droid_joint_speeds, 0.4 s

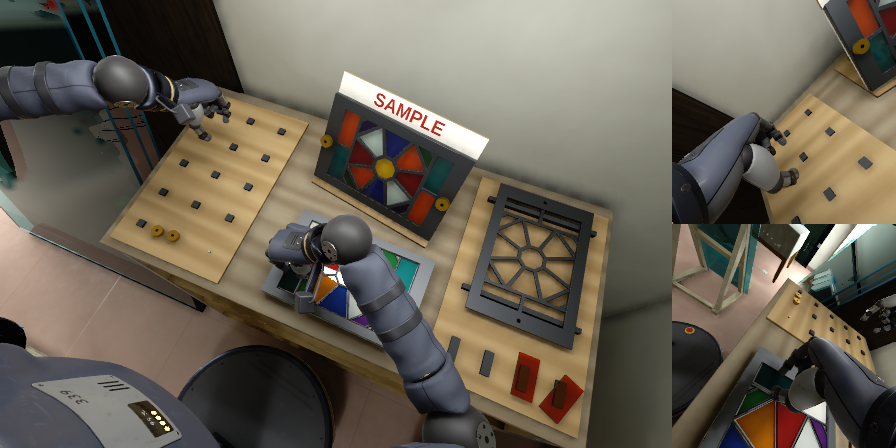R joints 48 26 -57 110 78 -80 -28, 393 7 39, -7 -2 -100, -14 99 -1, 9, tips 15 29 124, 16 62 125, 7 45 63, -10 42 56, -22 42 51. L joints 93 68 -97 113 61 -60 51, 550 304 113, 0 0 -100, -100 3 0, 25, tips 15 -19 124, 15 -75 126, 6 -43 74, -10 -40 66, -21 -39 59. Torso joints 671. Base. Camera 270 -194 708, 34 25 -91, 54 -84 -3

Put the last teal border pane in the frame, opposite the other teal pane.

[0.00, 0.00, 0.00, 0.00, -0.01, 0.00, 0.00, 1.00, -0.002, -0.016, 0.005, -0.004, 0.019, 0.005, 0.000, 0.000, 0.005, 0.001, 0.002, 0.006, 0.002, -0.003, 0.008, 0.00, 0.00, 0.00, 0.00, 0.00, 0.00, 0.00, 0.74, 0.000, 0.000, 0.000, 0.000, 0.000, 0.000, 0.000, 0.000, 0.000, 0.000, 0.000, 0.000, 0.000, 0.000, 0.000, 0.000, 0.000, 0.000, 0.000]
